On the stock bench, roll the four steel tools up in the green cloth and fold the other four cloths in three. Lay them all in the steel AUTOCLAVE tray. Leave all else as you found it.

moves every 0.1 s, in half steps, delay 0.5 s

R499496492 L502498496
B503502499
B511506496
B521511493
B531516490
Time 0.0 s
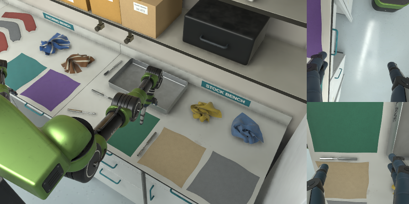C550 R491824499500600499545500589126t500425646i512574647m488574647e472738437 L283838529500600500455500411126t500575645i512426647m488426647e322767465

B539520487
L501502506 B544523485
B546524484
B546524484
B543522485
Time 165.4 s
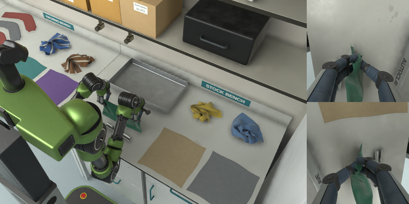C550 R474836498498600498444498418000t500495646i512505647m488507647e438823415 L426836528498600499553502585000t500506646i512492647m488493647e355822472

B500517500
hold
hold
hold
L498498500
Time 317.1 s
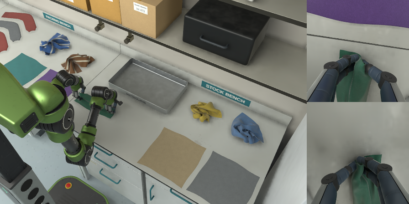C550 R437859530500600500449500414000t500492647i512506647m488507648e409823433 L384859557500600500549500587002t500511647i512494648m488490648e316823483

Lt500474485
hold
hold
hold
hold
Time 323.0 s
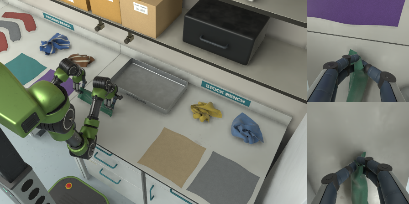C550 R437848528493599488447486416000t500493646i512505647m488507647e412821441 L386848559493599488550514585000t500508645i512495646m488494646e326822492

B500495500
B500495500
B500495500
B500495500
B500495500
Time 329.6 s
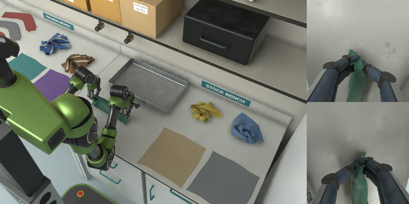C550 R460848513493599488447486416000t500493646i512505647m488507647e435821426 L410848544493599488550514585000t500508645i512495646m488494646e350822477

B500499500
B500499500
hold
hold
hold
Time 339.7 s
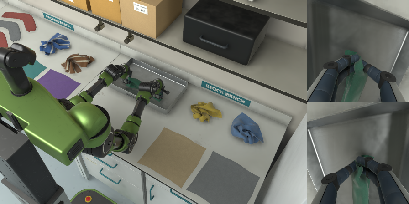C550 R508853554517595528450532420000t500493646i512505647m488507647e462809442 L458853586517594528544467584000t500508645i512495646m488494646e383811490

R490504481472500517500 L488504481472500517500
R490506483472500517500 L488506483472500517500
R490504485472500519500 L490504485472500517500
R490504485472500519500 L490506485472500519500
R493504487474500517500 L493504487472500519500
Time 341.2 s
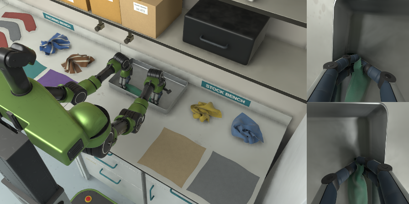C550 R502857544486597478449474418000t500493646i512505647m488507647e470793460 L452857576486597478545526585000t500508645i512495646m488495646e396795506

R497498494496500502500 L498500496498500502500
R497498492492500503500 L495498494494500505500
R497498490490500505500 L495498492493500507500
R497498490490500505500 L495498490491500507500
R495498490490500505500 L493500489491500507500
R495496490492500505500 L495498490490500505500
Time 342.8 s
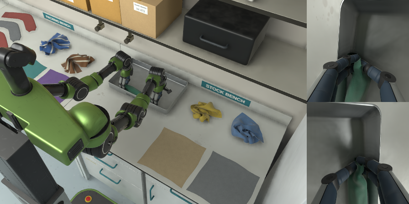C550 R501857543481593469450464421000t500494646i512505647m488507647e472787465 L451857574481593470543536583000t500508645i512495646m488495646e398790510

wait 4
R502496498t500526484i500481490m500478489 L498498498t500476486i500519490m500517491
R502496500502500500500t500514491i500491494m500489493 L500498500502500500500t500487492i500509494m500507495
R504496502t500495498i500507499m500505498 L500498502t500505499i500493499m500492500
R502496502504500498500t500484500i500516500m500515499 L502498504t500515501i500484500m500484501
R502496504t500482501i500518501m500516500 L502496504504502500500t500517502i500483501m500483502
R502496502i500513501 Lm500488501
R502496502502500498500t500495500 L500496500t500505500i500490501m500495500
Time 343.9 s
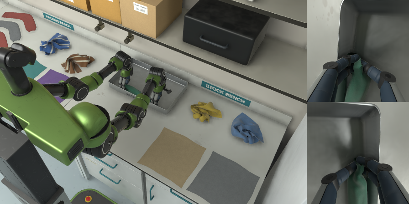C550 R501857542481593469450464421000t500493646i512505647m488507647e472787465 L451857574481593470543536583000t500508645i512495646m488495646e398790510

R502496502504500498500 L500498500502500498500t500503500i500493501m500497500
R502496502i500501500 L500498502502500498500m500499500
R502496502i500499500 L500496502i500494500
Rm500499500 Li500495500m500501500
R500496500 Lt500498500i500501500m500502500
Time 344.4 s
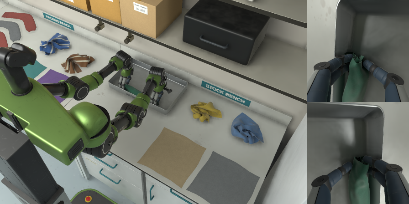C550 R502857544482594471450465421026t500478645i512521646m488520646e472787465 L451857576481594471544534583024t500522645i512481646m488479647e399790510

Lt500492498i500507499m500506499
Lt500486495i500512497m500510497
Lt500502500i500501500m500499500
L500498498
hold
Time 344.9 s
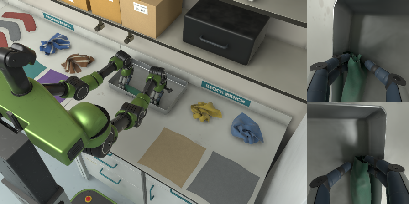C550 R502857544483594472450467420030t500476645i512523647m488523646e472787465 L452857576482594472544533583030t500524645i512476646m488477646e399789510

Li500497501
Lt500501501
R500498496502500500500 L496496498502500500500
R507494491504502498500 L490494503504498498500
R515490486506502495500 L483490508506496495500
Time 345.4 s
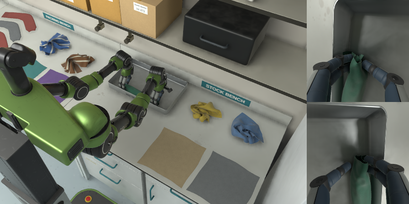C550 R502856545483594472450467420029t500476645i512522647m488522646e472787465 L452857576482594472544533583022t500520644i512481646m488481646e399789510

R524482481509504493500 L475480515509496493500
R530472479513506491500 L470470517513494493500
R530464477515506490500 L468462517517494492500
R526454477515506488500 L467454515519494490500
R518448480517504488500 L475448509519496490500
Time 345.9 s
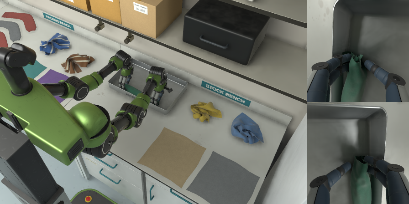C550 R503856544483595473449468420029t500476645i512522647m488522646e472787465 L451856577482595473544532584028t500523646i512478646m488478646e398790510

R511444485517504488500 L482444502519496488500
R501442488519502488500 L489442495519498488500
R495442488517502488500 L493442491519498488500
R489442489517500488500 L495442486517500490500
R487444489515500490500 L496446482515500490500
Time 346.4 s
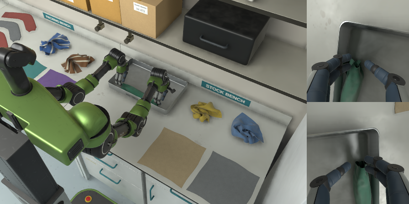C550 R509850541488598482445479419029t500476645i512522647m488522646e472795457 L446850581489598482543521588028t500523646i512478646m488478646e393797507

R487452491513500491500 L498452484513500493500
R489462491509500493500 L499460486510500495500
R491476495506500495500 L499474490506500497500
R496486496
R498494498502500500500
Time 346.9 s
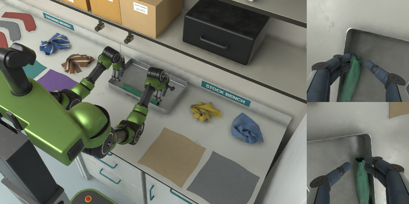C550 R509838539497600496442495418029t500476645i512522647m488522646e468803449 L444838580498600496543505590028t500523646i512478646m488478646e387804500

hold
hold
hold
B500497500
B500489500
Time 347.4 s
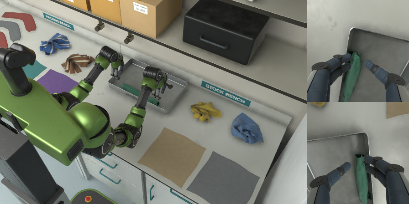C550 R507833539500600500442500418029t500476645i512522647m488522646e466805448 L444833578500600500543500590028t500523646i512478646m488478646e386806498

B500477500
L505496493502500500500 B500465500
L509496491 B500455500
B500446500
B500440500
B500436500
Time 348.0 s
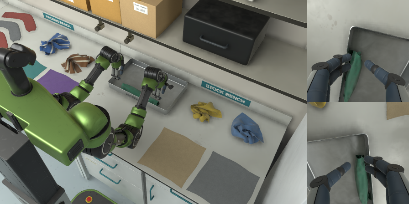C550 R509833538500600500442501418029t500476645i512522647m488522646e468805446 L446833577500600500543500590028t500523646i512478646m488478646e388806497

B500434500
B500435500
B500438500
B500444500
B500451500
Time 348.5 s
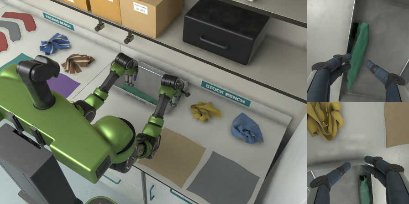C550 R532833523500600501442501418029t500476645i512522647m488522646e489805433 L469833562500600501543499590028t500523646i512478646m488478646e408806483

B500461500
B500472500
B500485500
hold
hold
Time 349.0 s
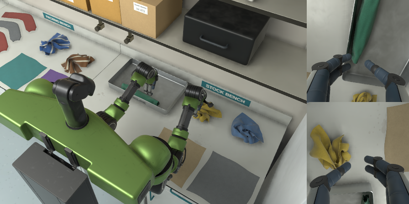C550 R562833504500600501442500418029t500476645i512522647m488522646e521805413 L499833544500600501543499590028t500523646i512478646m488478646e440806463

hold
hold
hold
hold
hold
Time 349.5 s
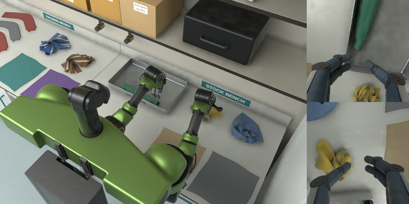C550 R568833500500600501442500418029t500476645i512522647m488522646e527805409 L505833540500600501543499590028t500523646i512478646m488478646e447806459

hold
hold
R495498486t500499500i500502500m500502500 L500498484t500502500i500498500m500498500
R493498471 L505498467500502500500
R491500453t500499500 L509500447500504500500
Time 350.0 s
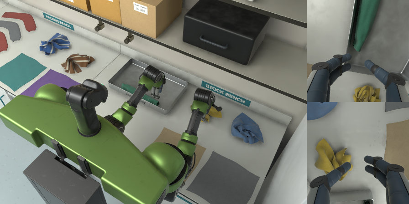C550 R568833500500600501442500418029t500476645i512522647m488522646e527805409 L505833540500600501543499590028t500523646i512478646m488478646e446806459

R490502443500502500500 L509502433500506500500
R487504431 L510504421500506500500
R484506425 L509506411498506500500
R479510416498502500500 L508508399498506500500
R476512408 L505512391498508500500
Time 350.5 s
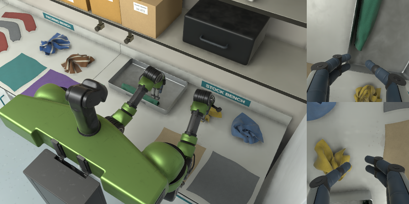C550 R567833498500600501442501418031t500476645i512523647m488524646e527806408 L505833538500600501543499590031t500525646i512477647m488477646e446807458

R474514400 L504514385
R471516398 L502516383500508502500
R469520399 L500520381500506502500
R470524403 L496524384498506500500
R471526409 L495526392498506500500
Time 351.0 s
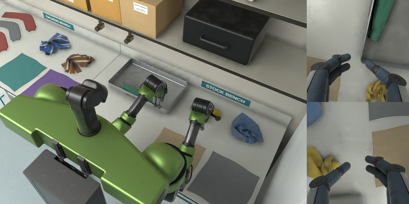C550 R564835484500600501441501419032t500475645i512524647m488524646e523812398 L507834521501600500547499588031t500525646i512476647m488476646e444812449

R474526418 L494526400
R475524428 L493526410500504500500
R477522436 L492524420
R480520446 L493522434
R483516455 L493516446498502500500
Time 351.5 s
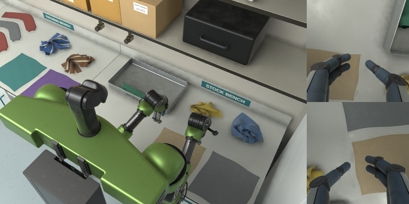C550 R559839463500600500441501419032t500475645i512524647m488524646e516821378 L508839496500600500551500586031t500525646i512476647m488476646e436819433

R489510471 L494510464498502500500
hold
hold
hold
R498500498
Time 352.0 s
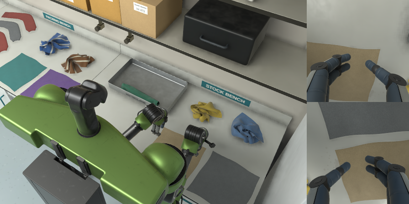C550 R555843452500600500441500419032t500475645i512524647m488524646e511823367 L507843482500600501552499585031t500525646i512476647m488476646e430821426

hold
hold
hold
hold
hold
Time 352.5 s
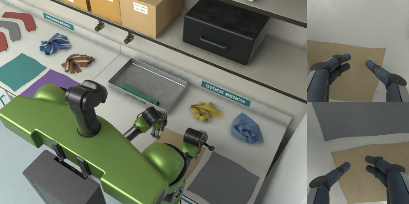C550 R554844449500600500441500419032t500475645i512524647m488524646e509823364 L506844479500600500553500585031t500525646i512476647m488476646e428822425

R498500500
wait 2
R500506498 L500506498
R500512498 L500514498
R502524496 L500526498
R504532496 L502534500
R504542496 L502542498502500500500
R504548496 L500548498
R502548498 L500550498
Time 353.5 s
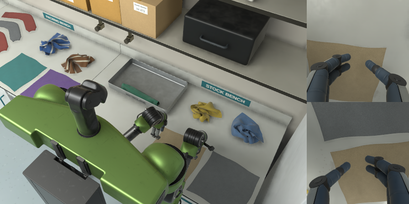C550 R554845449500600500441500419032t500475645i512524647m488524646e509823363 L506845479500600500553500585031t500525646i512476647m488476646e428822425

R500544498 L498546498
R500536498 L500536500
R500528498 L498528498
R500518498 L498516500
L498510498
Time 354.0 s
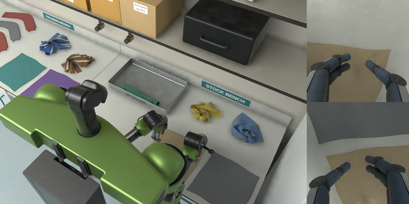C550 R555852449500600500441500419032t500475645i512524647m488524646e508823361 L507852479500600500553500585032t500525646i512476647m488476646e426822424

hold
hold
hold
hold
hold
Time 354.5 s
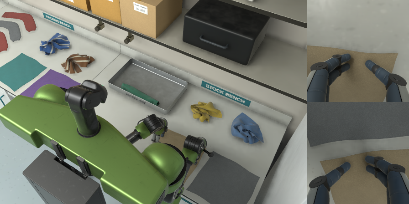C550 R555859449500600500441500419032t500475645i512524647m488524646e507823359 L507859479500600500553500585032t500525646i512476647m488476646e424823423

R498500500 L498500498
R498502500 L498502498
R498504500 L498504498
R498504498 L498506500
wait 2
Li500499501
hold
Rt500499500 L498504498m500500501
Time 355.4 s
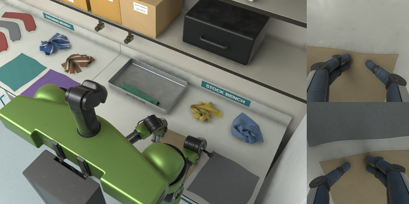C550 R555859449500600500441500419032t500475645i512524647m488524646e507823359 L507859479500600500553500585031t500525646i512477646m488476646e424823422

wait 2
Rt500504500i500496500m500496500 Lt500495500i500504500m500505500
hold
Rt500504500m500496500 L498502500t500495500i500505500m500505500
Rt500504500i500496500m500496500 Lt500495500i500504500m500505500
Rt500504500m500496500 Lt500495500i500504500m500504500
Rt500504500i500496500m500496500 Lt500495500i500504500m500504500
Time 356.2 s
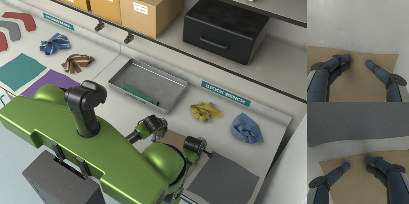C550 R555860449500600500441500419031t500475645i512523646m488524646e507823359 L507859479500600500553500585030t500524646i512477646m488477647e424823423

Rt500504500i500496500m500496500 Lt500495500m500504500
Rt500504500m500496500 L498504498t500495500i500504500m500504500
Rt500504501i500497501m500496501 Lt500495500i500504501m500504500
Rt500504501i500497501m500496501 Lt500495500m500504500
Rt500504500i500496500m500495500 L498502498t500495500i500504500m500504500
